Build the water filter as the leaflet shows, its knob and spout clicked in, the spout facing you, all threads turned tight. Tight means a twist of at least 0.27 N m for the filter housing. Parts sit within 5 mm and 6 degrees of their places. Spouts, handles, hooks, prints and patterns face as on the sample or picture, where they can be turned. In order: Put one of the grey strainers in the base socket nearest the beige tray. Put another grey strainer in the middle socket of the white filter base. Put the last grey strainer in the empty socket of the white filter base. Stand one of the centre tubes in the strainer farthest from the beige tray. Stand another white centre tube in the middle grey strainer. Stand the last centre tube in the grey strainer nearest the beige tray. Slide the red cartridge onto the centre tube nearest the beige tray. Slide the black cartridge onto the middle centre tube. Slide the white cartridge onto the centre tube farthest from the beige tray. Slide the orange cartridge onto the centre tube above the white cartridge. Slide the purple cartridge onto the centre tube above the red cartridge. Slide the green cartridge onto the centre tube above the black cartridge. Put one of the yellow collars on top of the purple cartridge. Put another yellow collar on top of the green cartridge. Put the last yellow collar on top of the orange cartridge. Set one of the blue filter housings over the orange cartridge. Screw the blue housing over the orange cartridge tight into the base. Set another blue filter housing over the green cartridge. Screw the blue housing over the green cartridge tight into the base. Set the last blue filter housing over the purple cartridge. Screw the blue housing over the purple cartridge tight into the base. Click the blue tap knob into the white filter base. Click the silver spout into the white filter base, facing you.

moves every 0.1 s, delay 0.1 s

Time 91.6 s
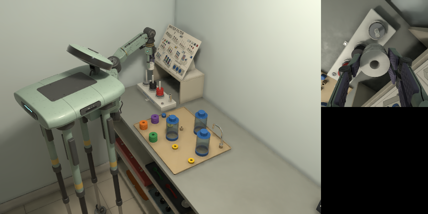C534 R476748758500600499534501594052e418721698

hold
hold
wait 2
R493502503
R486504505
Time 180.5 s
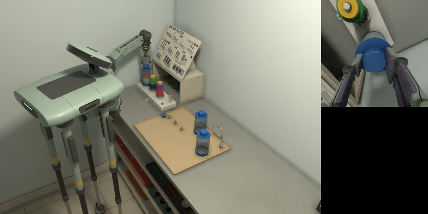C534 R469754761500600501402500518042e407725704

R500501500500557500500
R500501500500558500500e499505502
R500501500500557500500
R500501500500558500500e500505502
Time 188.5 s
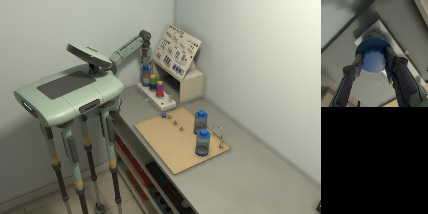C534 R469755761501600500599499483042e407731706

R500501500500511500500
R500501500500513500500
R500501500500512500500
R500501500500509500500
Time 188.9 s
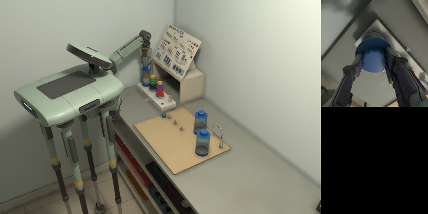C534 R469755761501600500596499471042e407730706

hold
hold
R500501500500501500512
hold
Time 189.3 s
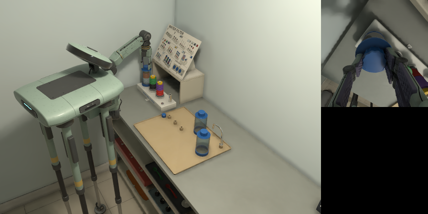C534 R469755761501600500594499466042e407731706

hold
R500498500
R500491500
R501483499
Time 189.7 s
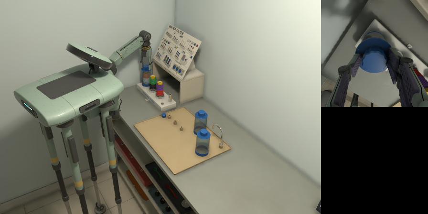C534 R468755761501600500594499465054e407730706

R503476494501500500500
R506474487502500500500e504484494
R513481474502500500500e495488493
R519491462502500499503e490493496
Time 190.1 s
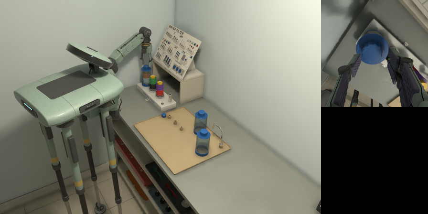C534 R470746757501600501594500466054e408725704

R523499454e490498498
R524501450499500500500e495499499
R525502448e500498499
R525503449497500501500e505498499
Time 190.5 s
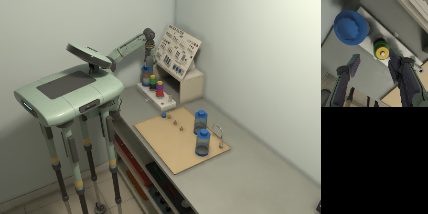C534 R480745738501600503594500465057e406724703

R525503448e508497499
R525502449e511495499
R525502448e513495499
R525503447499499500500e515494499
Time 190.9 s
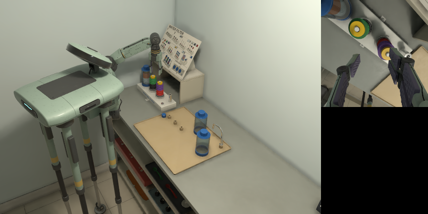C534 R490746717500600501594500465057e410722702

R525503448e518493498
R525502449e520491496
R525502450e522491495
R526502449e525491494
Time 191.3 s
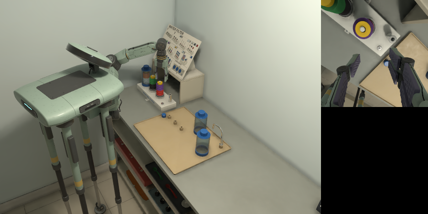C534 R500747696500600501594500466057e418718701

R525502449
R525503448499500500500e535502498
R525503450e537503497
R525503450e537500493
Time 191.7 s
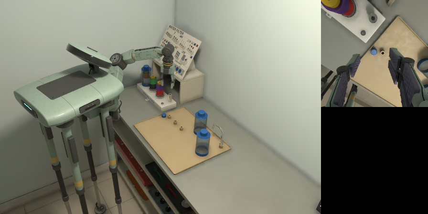C534 R511748674500600500594500466057e432717699

R524502450e541504492
R525502448
R526503448
R525502450e541500481
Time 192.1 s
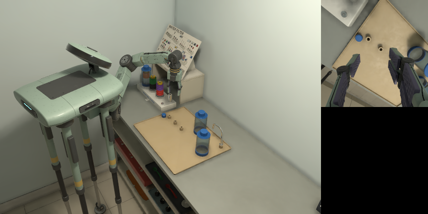C534 R521749653500600500594501466057e449717694

R525502448e545505479
R525503449e542503476
R525503449e538497471
R524502450e536497468
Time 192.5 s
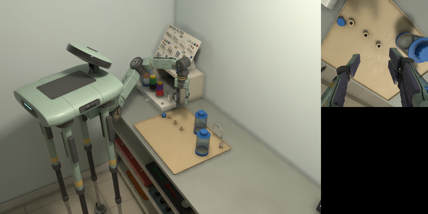C534 R532750632499600500594501466057e466717683

R524502449e540507467
R524503450e539509465
R525503450e534505461
R525502450500499499500e529500457
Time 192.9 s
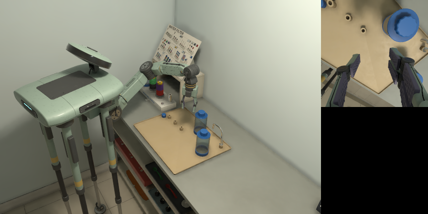C534 R542751611499600500594501466057e483719668

R524502450e527500455
R524502450e524501453
R525502450e522503449
R523502454e518504450
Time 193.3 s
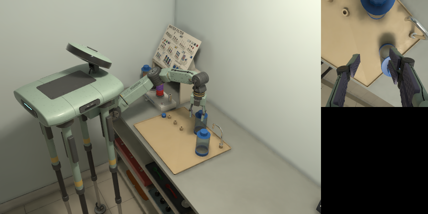C534 R552752590499600500594501467057e493720647

R518501465e512504461
R512501478e507502475
R506501490
hold
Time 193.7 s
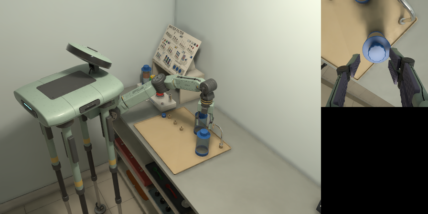C534 R558752576499600500594501467057e497721635

hold
hold
hold
hold
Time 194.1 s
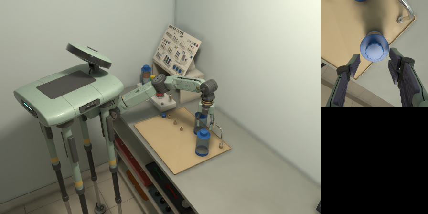C534 R559753576500600500594500467057e497721635

R500505501
R500512501
R501522501
R501528500
R500525500
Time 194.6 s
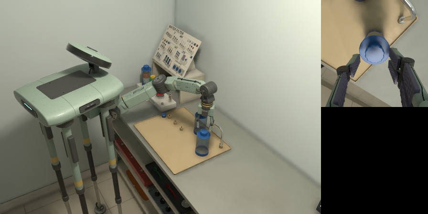C534 R559759576500600500594500467057e498725638

R500516500500500500473e501505505
R500508500e499501503
R500504500
hold
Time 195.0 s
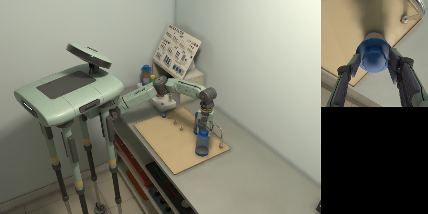C534 R559765576500600500594500467048e498727640

hold
hold
hold
hold
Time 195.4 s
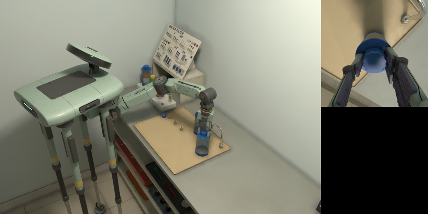C534 R559765576500600500594500467042e498727640

R499492501
R496483504500499500500
R485474514500495500500
R474470525500492500500e483481528
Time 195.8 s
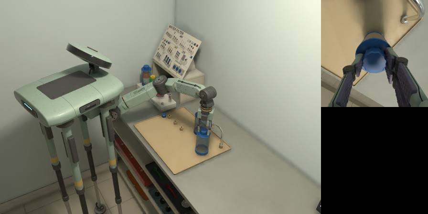C534 R558761577500600500595500468042e497724642

R466472535500490500500e476479540
R464479540500488501500e472482545
R464484544500487501500e475494546
R466483546500487501500e476502545
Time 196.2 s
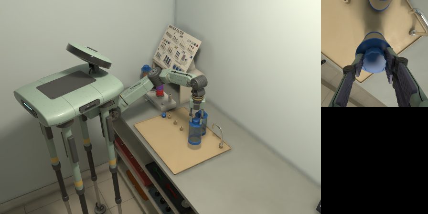C534 R542750594501600500599499485042e486718660

R467483548500488501500e472501543
R469483548500488500500e466495540
R470484548500488499500e462494538
R471484548500488498500e460496536
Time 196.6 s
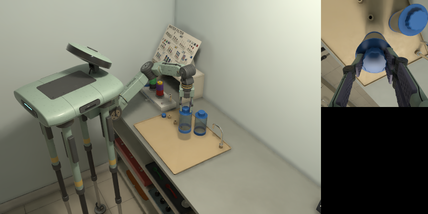C534 R531744611502600500600498501042e473717677

R473484550500488497500e459497533
R474484550500488497500e458499530
R475484551501488497500e459500526
R476484551501488497500e459501523
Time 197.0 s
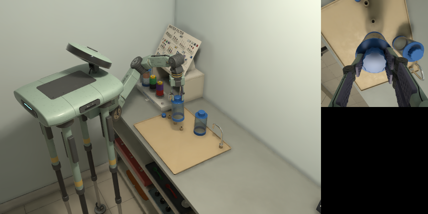C534 R519738632507600500598493518042e455716690

R477483552501487497500e455496518
R478483554502486497500e454494514
R480483553502487497500e460497511
R481483552502487497500e464500509
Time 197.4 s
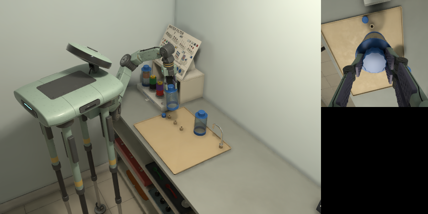C534 R510731653511599504593488535042e437715697

R482483554502487497500e464498506
R482483553503487497500e464493501
R482482554503486497500e464491498
R482482554503486497500e467491496
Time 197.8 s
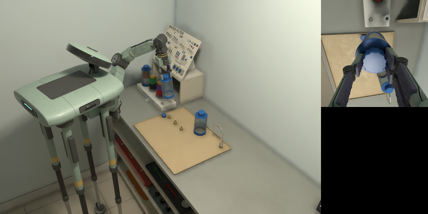C534 R502724676515599509584483552042e422714698

R482483553503486497500e472492495
R482484553504486497500e476492494
R483487553503486498500e480494495
R483490554502486498500e485496497
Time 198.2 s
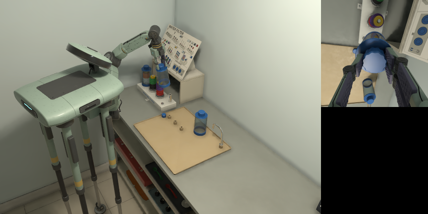C534 R494717701516597516569477568042e412711696

R484498554501487499500e490500499
R486505552500488501500e494504501
R490507541499491501500e498504502
R494506527499494501500e499503502
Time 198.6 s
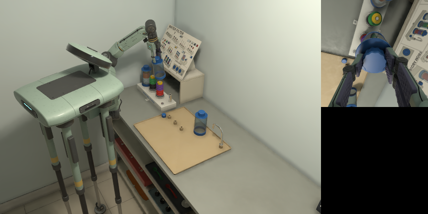C534 R488717720513597518558478578042e409712696

R497503512500497500500
hold
hold
hold
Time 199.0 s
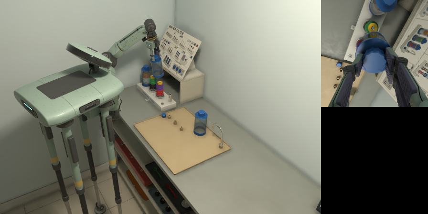C534 R487718724512598518555478581042e409712697

R500500500
R497501502
R493502506500500501500
R485503511e490502500
R478506518499500502500e485503499
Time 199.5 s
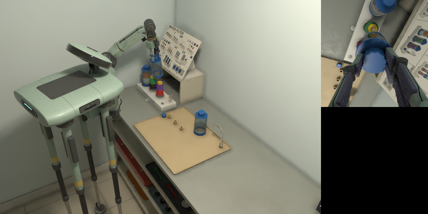C534 R484719727511598518555479581042e407713697

R479513519498500502500e486507502
R489522516496500503500e494511506
R499529513495500504500e501513508
R503531511494500504500e506514510
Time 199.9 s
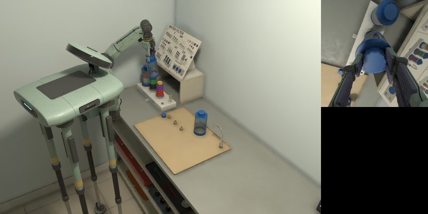C534 R478726733508599514556484581042e404717699

R505532509493500503500e507516510
R505533509493500503500e508516510
R505533508494500504500e507515508
R504532507495500503500
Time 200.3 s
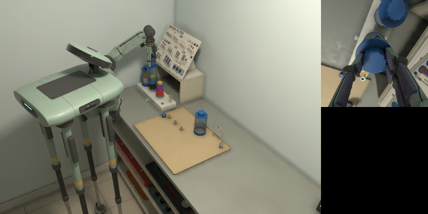C534 R480739737503600504556495582042e407723703

R503527505497500502500
R501520503
R500513500
R499509499
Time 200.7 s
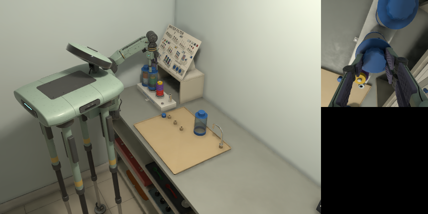C534 R481750739500600500556499583042e407728705

R500506500
R500504500
R500503500
hold
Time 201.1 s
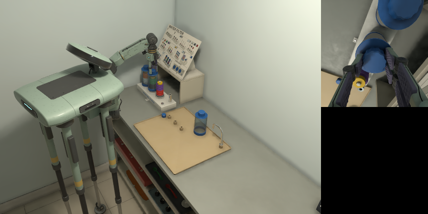C534 R482753739501600500556499583042e406730706

hold
R499501500500522500500e497493497
R499501500500545500500e498495498
R499501500500556500500e500502501
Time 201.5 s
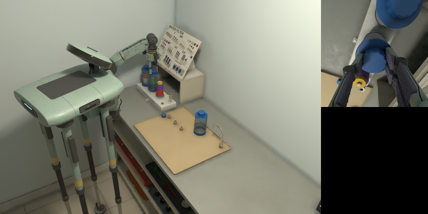C534 R482753739501600500571499570042e406728705

R499501500500559500500e499499499
R499501500500558500500e499498499
R499501500500558500500
R499501500500558500500e500499500
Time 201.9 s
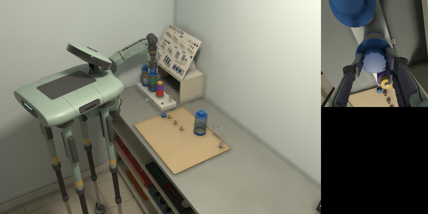C534 R482753739501600500600499496042e406729705

R499501500500558500500e499497499
R498501500500558500500
R498501500500554500500e501507503
R498500500500536500500
